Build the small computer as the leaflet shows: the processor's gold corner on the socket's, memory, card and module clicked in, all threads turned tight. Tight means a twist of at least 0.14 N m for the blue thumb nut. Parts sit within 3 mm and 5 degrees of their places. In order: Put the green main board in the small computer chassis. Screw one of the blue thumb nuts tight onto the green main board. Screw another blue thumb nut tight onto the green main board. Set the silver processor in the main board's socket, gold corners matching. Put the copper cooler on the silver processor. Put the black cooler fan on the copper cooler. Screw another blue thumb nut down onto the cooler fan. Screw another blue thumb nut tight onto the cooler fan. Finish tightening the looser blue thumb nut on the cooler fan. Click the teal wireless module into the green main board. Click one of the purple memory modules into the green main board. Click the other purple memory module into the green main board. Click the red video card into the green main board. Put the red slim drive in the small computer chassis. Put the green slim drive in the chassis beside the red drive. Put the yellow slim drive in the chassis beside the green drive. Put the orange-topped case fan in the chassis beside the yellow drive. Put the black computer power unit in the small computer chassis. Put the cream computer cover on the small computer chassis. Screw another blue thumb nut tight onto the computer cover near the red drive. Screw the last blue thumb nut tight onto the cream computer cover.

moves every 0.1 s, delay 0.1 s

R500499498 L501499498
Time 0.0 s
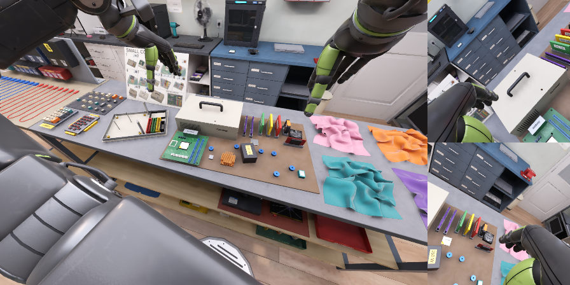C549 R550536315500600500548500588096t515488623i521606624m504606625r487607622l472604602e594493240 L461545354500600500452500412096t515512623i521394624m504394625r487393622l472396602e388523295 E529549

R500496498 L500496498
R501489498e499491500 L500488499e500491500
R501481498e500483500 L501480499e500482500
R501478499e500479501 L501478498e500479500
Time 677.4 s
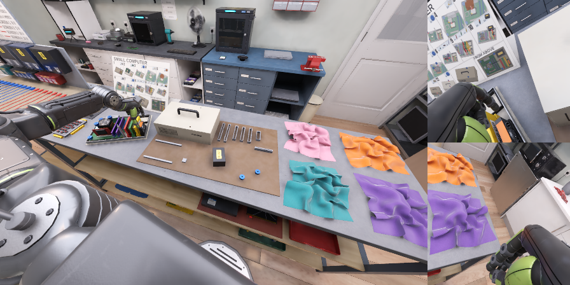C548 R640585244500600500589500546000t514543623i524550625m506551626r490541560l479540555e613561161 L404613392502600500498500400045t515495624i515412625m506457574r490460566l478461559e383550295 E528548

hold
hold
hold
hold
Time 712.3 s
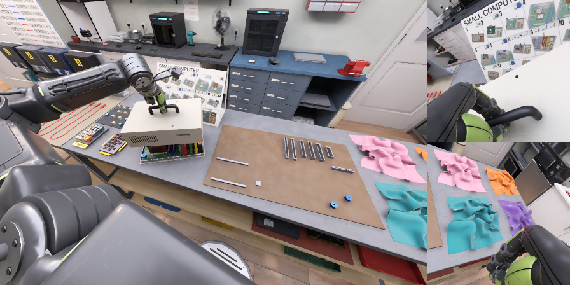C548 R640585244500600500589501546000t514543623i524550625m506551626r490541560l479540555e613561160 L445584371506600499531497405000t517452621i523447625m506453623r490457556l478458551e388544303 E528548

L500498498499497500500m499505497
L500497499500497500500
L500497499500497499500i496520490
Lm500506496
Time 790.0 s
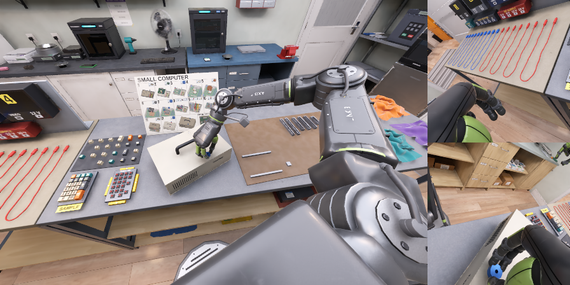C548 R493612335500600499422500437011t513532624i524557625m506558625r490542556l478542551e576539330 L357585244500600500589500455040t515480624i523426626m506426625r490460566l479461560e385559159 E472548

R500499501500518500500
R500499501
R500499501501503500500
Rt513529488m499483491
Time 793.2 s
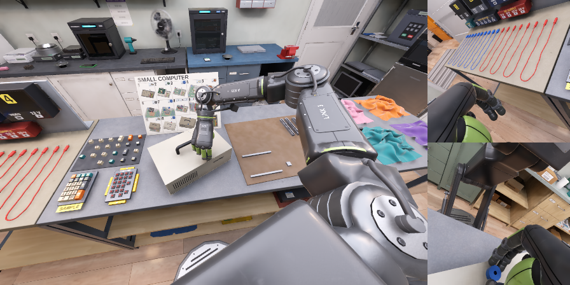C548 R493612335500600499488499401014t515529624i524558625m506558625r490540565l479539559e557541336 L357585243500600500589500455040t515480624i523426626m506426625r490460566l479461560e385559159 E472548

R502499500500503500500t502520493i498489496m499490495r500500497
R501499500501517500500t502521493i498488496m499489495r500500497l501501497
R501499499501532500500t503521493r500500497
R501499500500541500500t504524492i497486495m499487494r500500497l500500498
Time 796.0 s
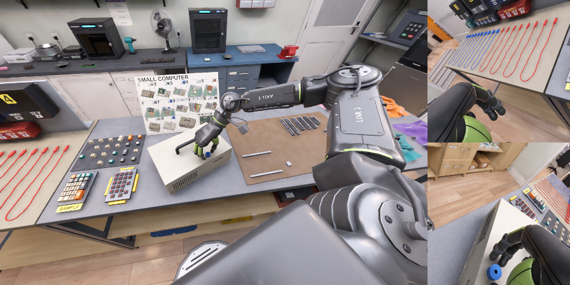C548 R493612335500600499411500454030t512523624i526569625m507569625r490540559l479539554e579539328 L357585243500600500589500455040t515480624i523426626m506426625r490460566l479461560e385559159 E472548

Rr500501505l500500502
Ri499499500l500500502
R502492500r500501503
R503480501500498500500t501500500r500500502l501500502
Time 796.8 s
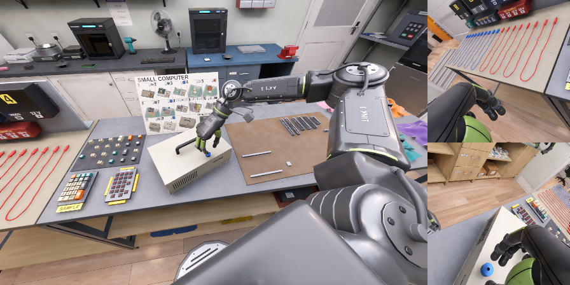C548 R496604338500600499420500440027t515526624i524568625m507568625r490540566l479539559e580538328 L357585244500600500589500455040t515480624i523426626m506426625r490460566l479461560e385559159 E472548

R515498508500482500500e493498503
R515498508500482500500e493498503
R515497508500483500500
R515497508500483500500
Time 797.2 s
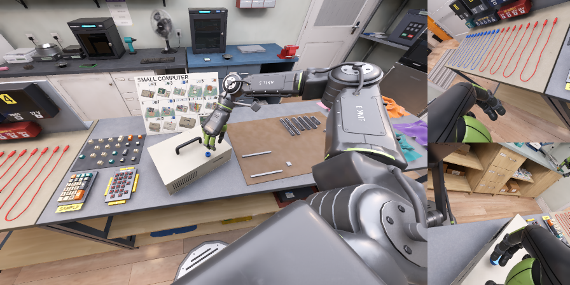C548 R503603342500600499439499421027t515526624i524568625m507568625r490540566l479539560e578538329 L357585243500600500589500455040t515480624i523426626m506426625r490460566l479461560e385559159 E472548

R515498508500482500500
R514498508500482499500
R514498508500483499500
R515499508500483500500
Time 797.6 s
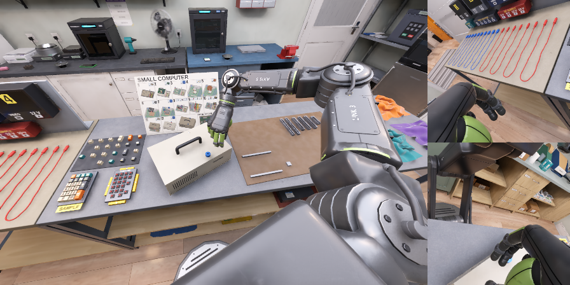C548 R509602345500600499462499407027t515526624i524568625m507568625r490540566l479539560e574538330 L357585243500600500589500455040t515480624i523426626m506426625r490460566l479461560e385559159 E472548

R515499508500483500500
R515499508501483499500
R515500508501482499500
R515500508500482500500
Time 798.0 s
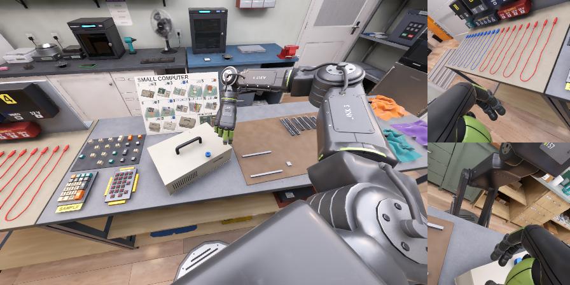C548 R515602349500600500489500401027t515526624i524568625m507568625r490540566l479539560e571539332 L357585243500600500589500455040t515480624i523426626m506426625r490460566l479461560e385559159 E472548

R515500508500483500500
R515501509500483499500
R515501508500482499500
R515501508500483500500
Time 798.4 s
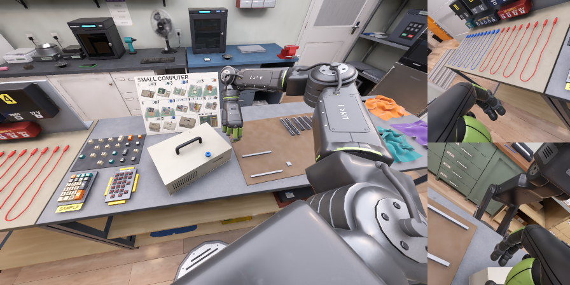C548 R522603353500600499516499401027t515526624i524568625m507568625r490540566l479539560e569539332 L357585243500600500589500455040t515480624i523426626m506426625r490460566l479461560e385559159 E472548

R515501508500483500500
R515501508500482500500e495496501
R514501508501483500500
R514500508501483500500
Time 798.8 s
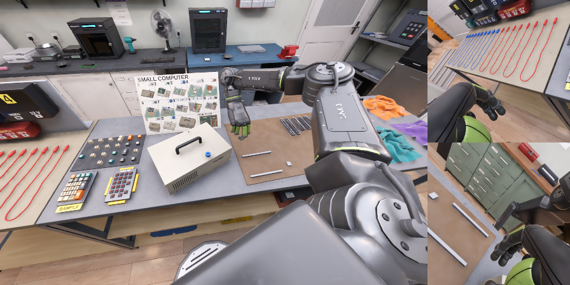C548 R528604357500600499541499409027t515526624i524568625m507568625r490540566l479539560e567538333 L357585243500600500589500455040t515480624i523426626m506426625r490460566l479461560e385559159 E472548

R513501506500485499500
R510500505500489499500
R507500503500493500500
hold
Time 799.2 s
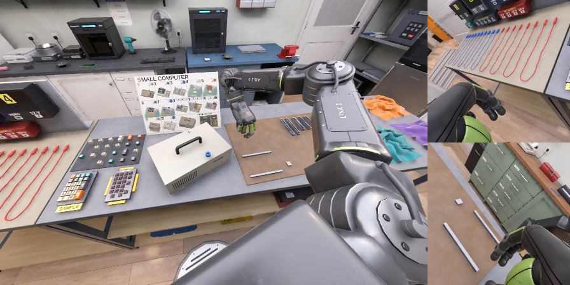C548 R532604360500600499557499418027t515526624i524568625m507568625r490540566l479539560e568538333 L357585243500600500589500455040t515480624i523426626m506426625r490460566l479461560e385559159 E472548

hold
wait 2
B500499499
B499494491
B496483475
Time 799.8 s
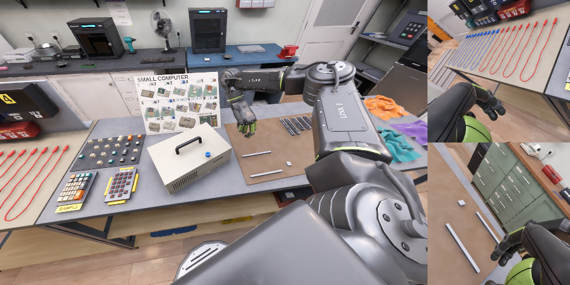C548 R532604360501600499557499418027t515526624i524568625m507568625r490540566l479539560e569538333 L357585243500600500589500455040t515480624i523426626m506426625r490460566l479461560e386559159 E472548

B492472458
B490463446
B488458439
B488457437
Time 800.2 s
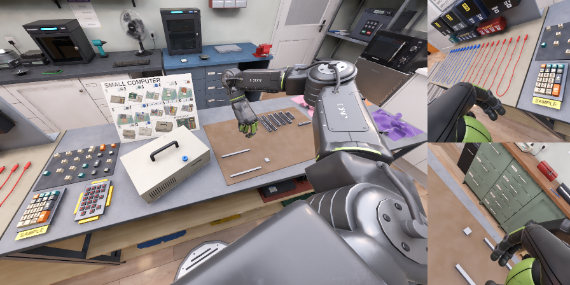C548 R533604360500600499557499418027t515526624i524568625m507568625r490540566l479539560e569538332 L358584244500600500589500455040t515480624i523426626m506426625r490460566l479461560e385559159 E472548

B488459439
B490465448
B493476463
B497487480
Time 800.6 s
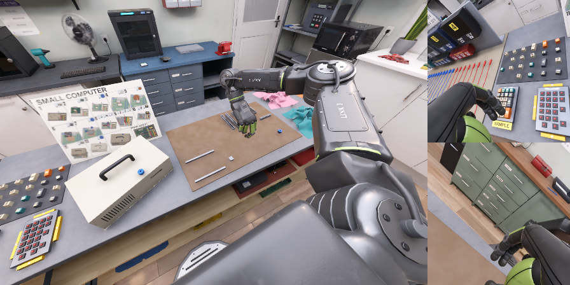C548 R531604359500600499557499418027t515526624i524568625m507568625r490540566l479539560e566538332 L356584243499600500589501455040t515480624i523426626m506426625r490460566l479461560e383559158 E472548

hold
hold
hold
hold
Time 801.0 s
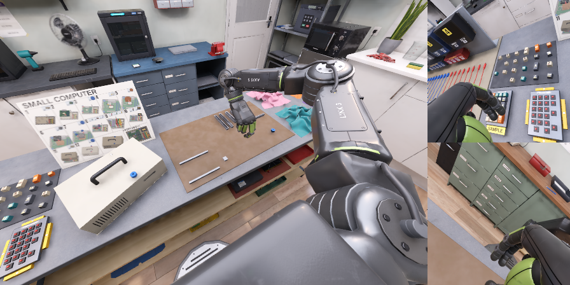C548 R532604360501600499557499418027t515526624i524568625m507568625r490540566l479539560e568538333 L357585243500600500589500455040t515480624i523426626m506426625r490460566l479461560e386559159 E472548

hold
hold
hold
hold
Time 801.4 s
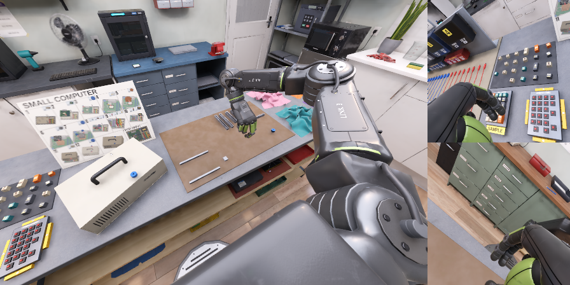C548 R532604360500600499557499418027t515526624i524568625m507568625r490540566l479539560e567538332 L357584243500600500589500455040t515480624i523426626m506426625r490460566l479461560e384559159 E472548

hold
R505500502500494500500t500496500i500504500m500505500
R511502505500488500500
R515503507500485500500
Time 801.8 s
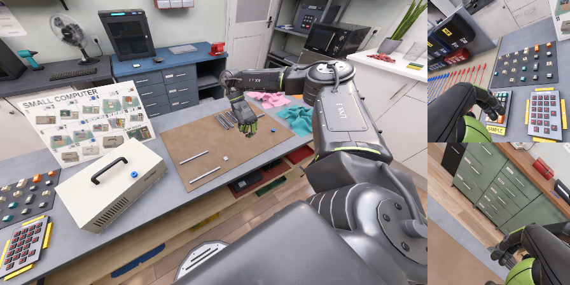C548 R534605361501600499564499423033t515523624i524571625m507571625r490540566l479539560e568538332 L357585243500600500589500455040t515480624i523426626m506426625r490460566l479461560e385559159 E472548

R516503508500483500500
R515503508500482500500
R515503508501481500500
R515503508501481500500
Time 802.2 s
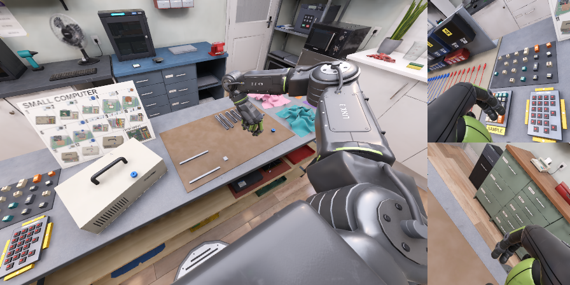C548 R541607365500600499583499444035t515522624i524572625m507573625r490540566l479539560e571538331 L357585243500600500589500455040t515480624i523426626m506426625r490460566l479461560e385559159 E472548

R515503508500482500500
R515503508500482500500
R516503508500482500500
R516503508500481500500
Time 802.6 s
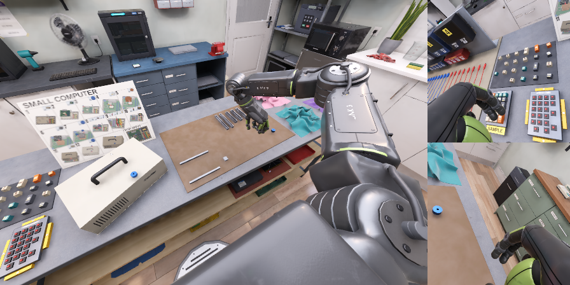C548 R547608369500600499595499469035t515522624i524572625m507573625r490540566l479539560e576538330 L357585243500600500589500455040t515480624i523426626m506426625r490460566l479461560e385559159 E472548

R515504508501482500500
R515503508501482500500
R515503508500482500500
R516503508500482500500e514498492
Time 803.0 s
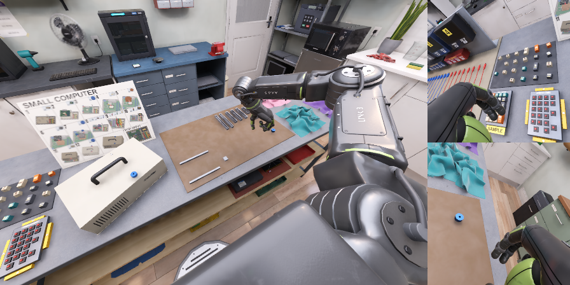C548 R554610373500600499600500497035t515522624i524572625m507573625r490540566l479539560e582538327 L357585243500600500589500455040t515480624i523426626m506426625r490460566l479461560e385559159 E472548

R515503508500482500500
R515503508501481500500
R515503508501482501500
R516504508500482501500e519508488
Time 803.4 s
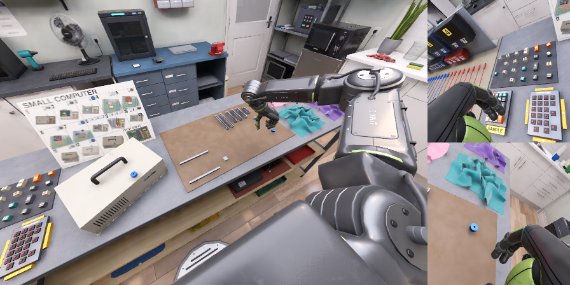C548 R560612377500600499597500526035t515522624i524572625m507573625r490540566l479539560e589539322 L357584243500600500589500455040t515480624i523426626m506426625r490460566l479461560e385559159 E472548

R515504508500482500500e518509488
R515503508501482500500e518509487
R515503508501482500500e520513485
R515503508500481500500
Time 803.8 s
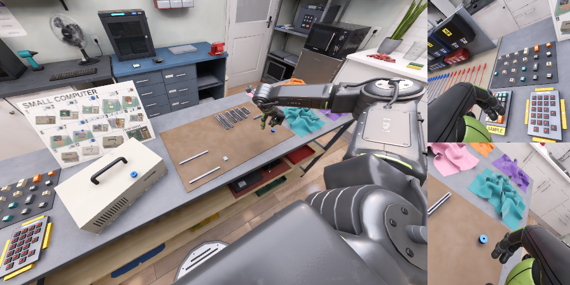C548 R567614381500600499586500552035t515522624i524572625m507573625r490540566l479539560e597544317 L357585244500600500589500455040t515480624i523426626m506426625r490460566l479461560e385559159 E472548

R515503508500482500500
R515503508501482500500
R515503508501481500500
R515503508501482501500
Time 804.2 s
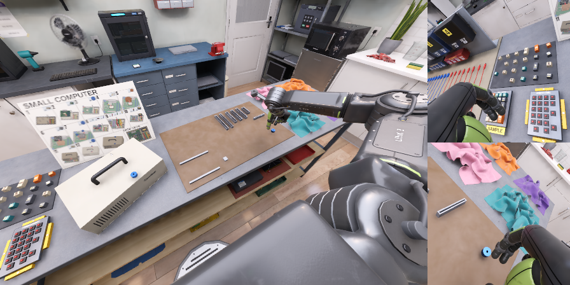C548 R573616385500600499567501574035t515522624i524572625m507573625r490540566l479539560e604547310 L357585243500600500589500455040t515480624i523426626m506426625r490460566l479461560e385559159 E472548

R515503508501482501500
R515503508500482500500
R515503508500482500500
R515503508501482500500
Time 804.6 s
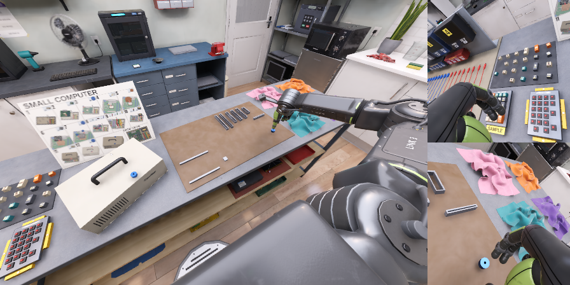C548 R580618389500600499544501590035t515522624i524572625m507573625r490540566l479539560e608549305 L357585244500600500589500455040t515480624i523426626m506426625r490460566l479461560e384559159 E472548

R515503508501481500500
R515503508500481500500
R515503508500482500500
R514504507500482500500
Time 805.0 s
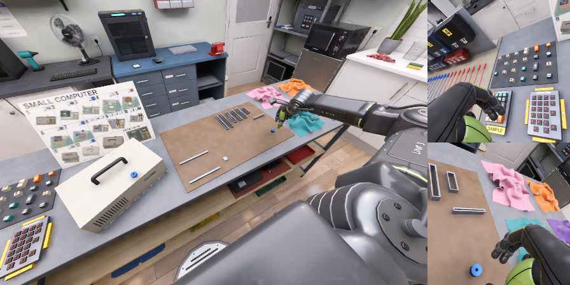C548 R586620393500600499517501599035t515522624i524572625m507573625r490540566l479539560e610550302 L357585244500600500589500455040t515480624i523426626m506426625r490460566l479461560e384559159 E472548

R512506507500483500500
R505512505501489500500
R497517502501495500500
R496511500
